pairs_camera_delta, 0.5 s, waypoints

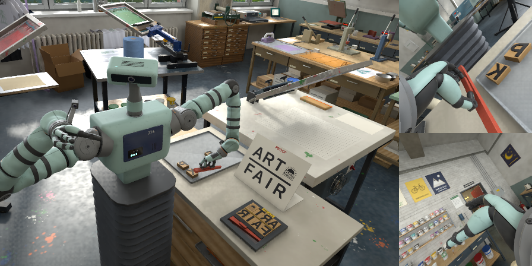R -275 18 745, 92 23 -30, -33 9 -94, 81, tips 13 -10 103, 18 89 104, 3 90 105. L 36 193 1685, -28 82 50, 85 -4 53, 22, tips 13 -15 91, 14 -63 91, 5 -37 53. Base. Camera 1083, 9 -87 -49

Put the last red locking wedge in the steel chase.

R: position x=+0 y=+0 z=+0 rotation rx=+0.2 ry=+0.1 rz=-0.1 | L: position x=+41 y=+41 z=-69 rotation rx=+1.6 ry=-18.5 rz=-9.4 grip=-14 thumb thumb_x=+1 thumb_y=-8 thumb_z=-2 index index_x=+1 index_y=+8 index_z=-2 middle middle_x=+0 middle_y=+0 middle_z=+0 | base forward=+0 left=+0 turn_left=+0.0
